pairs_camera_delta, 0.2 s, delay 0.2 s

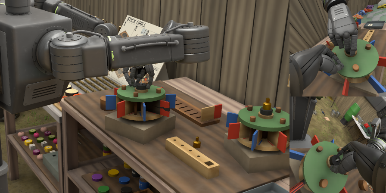R -11 -38 1592, -3 93 36, -97 -11 22, 21, tips 14 17 105, 12 63 106, 6 38 53, -8 34 48, -18 34 44. L -40 -43 1648, -1 100 -7, -100 -1 -2, 0, tips 17 -33 103, 14 -46 103, 6 -37 60, -8 -34 54, -18 -33 48. Base. Camera 705, 3 -93 -36

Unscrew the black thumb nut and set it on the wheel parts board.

R: position x=+1 y=+1 z=+1 rotation rx=-1.7 ry=+44.7 rz=+16.9 grip=+7 thumb thumb_x=-1 thumb_y=-6 thumb_z=+0 index index_x=+0 index_y=+5 index_z=+0 middle middle_x=+0 middle_y=-1 middle_z=+7 ring ring_x=-1 ring_y=+0 ring_z=+4 little little_x=+1 little_y=-1 little_z=+4 | L: position x=-2 y=+9 z=+2 rotation rx=+0.1 ry=-0.1 rz=+0.6 grip=+6 thumb thumb_x=-4 thumb_y=+7 thumb_z=+2 index index_x=-1 index_y=-7 index_z=+2 middle middle_x=+0 middle_y=+0 middle_z=+0 ring ring_x=+0 ring_y=+0 ring_z=+0 little little_x=+0 little_y=+0 little_z=+0 | base forward=+0 left=+0 turn_left=+0.0
